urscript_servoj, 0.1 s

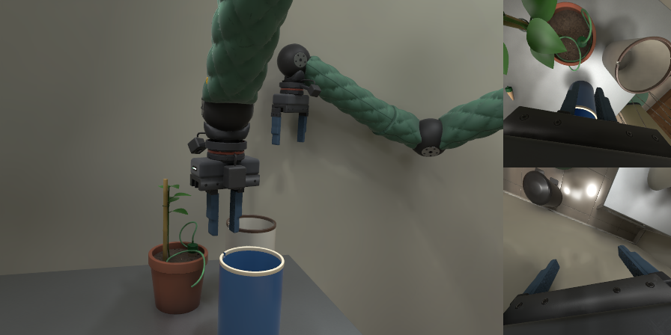R joints 59 9 -52 88 54 -116 60, 812 84 1135, 0 0 -100, 0 100 0, 110. L joints -55 117 25 111 93 -54 -162, 654 502 1021, 0 0 -100, -34 -94 0, 30. Torso joints 858. Camera 197 992 1248, 62 -76 -18, -77 -64 5
servoj([1.0309, 0.1613, -0.9120, 1.5377, 0.9421, -2.0241, 1.0396]) # right
rq_move(0) # right
servoj([-0.9558, 2.0402, 0.4288, 1.9405, 1.6302, -0.9387, -2.8279]) # left
rq_move(186) # left
set_torso([0.858])

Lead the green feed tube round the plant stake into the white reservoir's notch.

servoj([-0.9545, 2.0379, 0.4141, 1.9557, 1.5537, -0.9004, -2.7489]) # left
